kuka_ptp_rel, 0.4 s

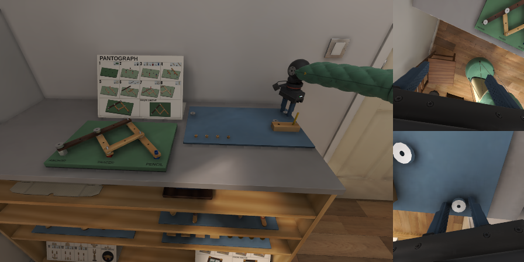R joints 100 54 -107 72 -82 84 -83, 907 -547 23, -1 0 -100, 99 17 -1, 38. L joints 169 68 -134 101 121 -116 30, 548 541 485, 0 0 -100, 0 -100 0, 110. Torso joints 538. Base. Head -6 34. Camera 149 -10 466, 82 -9 -57, -11 -99 0

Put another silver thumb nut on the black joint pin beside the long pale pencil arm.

R: PTP_REL {A1 -0.02, A2 -0.01, A3 -0.01, A4 -0.05, A5 0.01, A6 0.02, A7 -0.04}
R: GRIP(0.3)
